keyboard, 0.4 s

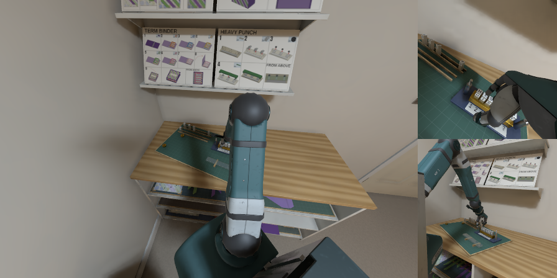R 92 669 661, -23 97 10, 36 -1 93, 31, tips 15 15 124, 15 79 125, 6 44 74. Base. Head -30 43. Camera 770, 0 69 73, 100 0 0

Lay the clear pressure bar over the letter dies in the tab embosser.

> a1 f2 s84 k2 q8 l6
